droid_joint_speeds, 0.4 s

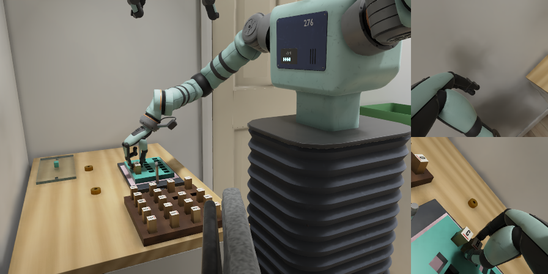R joints 26 52 -41 109 45 -74 73, 466 -243 30, 0 0 -100, 100 5 0, 6, tips 14 26 105, 13 52 106, 6 38 53. L joints 89 82 -59 110 110 -95 80, 498 266 401, 0 0 -100, -100 0 0, 81, tips 13 10 103, 18 -89 104, 3 -90 105. Torso joints 308. Base. Camera 638 671 350, -39 -89 -25, -92 40 -1

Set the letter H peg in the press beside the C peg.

[0.00, 0.00, 0.00, 0.00, 0.00, 0.00, 0.00, 0.80, -0.001, -0.019, 0.000, -0.002, 0.020, 0.001, 0.000, -0.001, 0.006, 0.00, 0.00, 0.00, 0.00, 0.00, 0.00, 0.00, 0.00, 0.000, 0.000, 0.000, 0.000, 0.000, 0.000, 0.000, 0.000, 0.000, 0.000, 0.000, 0.000, 0.000]
